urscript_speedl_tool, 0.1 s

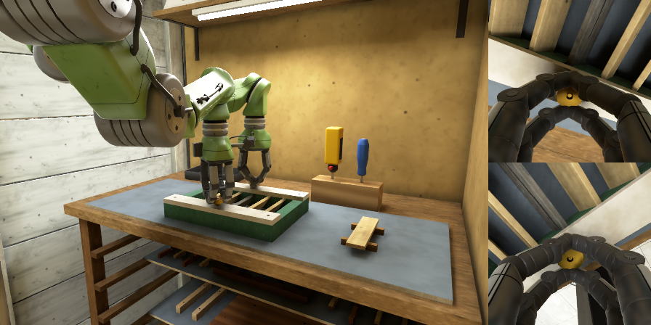R -66 230 730, 0 100 0, 42 0 -91, 0, tips 19 -2 145, 18 6 146, -18 3 145, -18 -3 146. L 28 230 888, 0 100 0, -99 -1 17, 0, tips 19 3 146, 18 -4 146, -18 -4 145, -18 3 146. Base. Camera 310, 0 20 98, 100 1 0

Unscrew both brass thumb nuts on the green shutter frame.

speedl(in_tool([0.000, 0.000, 0.000, -0.01, -0.02, -2.12]), a=5) # right
rq_move(255) # right
set_thumb([0.000, 0.000, 0.000]) # right
set_index([0.000, 0.000, 0.000]) # right
set_middle([0.000, 0.000, 0.000]) # right
set_ring([0.000, 0.000, 0.000]) # right
speedl(in_tool([0.000, 0.000, 0.000, 0.03, 0.01, -2.26]), a=5) # left
rq_move(255) # left
set_thumb([0.000, 0.000, 0.000]) # left
set_index([0.000, 0.000, 0.000]) # left
set_middle([0.000, 0.000, 0.000]) # left
set_ring([0.000, 0.000, 0.000]) # left
set_base([0.000, 0.000, 0.00])
